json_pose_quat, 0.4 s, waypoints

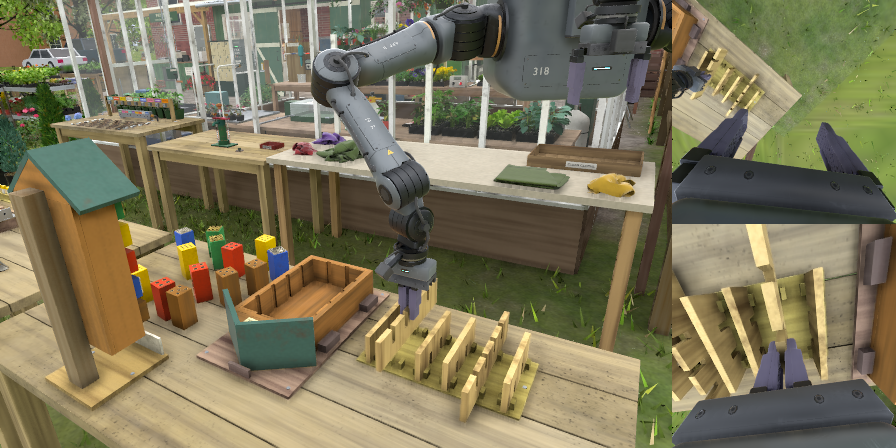R 367 -392 104, 0 0 -100, -51 -86 0, 10. L 318 -40 527, 0 0 -100, 0 100 0, 94. Base. Camera 1220 -489 657, -92 -5 -38, -4 100 -5
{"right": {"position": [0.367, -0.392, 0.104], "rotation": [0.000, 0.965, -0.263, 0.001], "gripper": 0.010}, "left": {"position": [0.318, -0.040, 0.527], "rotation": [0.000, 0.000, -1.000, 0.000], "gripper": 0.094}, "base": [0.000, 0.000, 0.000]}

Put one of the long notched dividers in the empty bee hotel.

{"right": {"position": [0.349, -0.424, 0.186], "rotation": [-0.001, 0.966, -0.260, 0.001], "gripper": 0.000}}
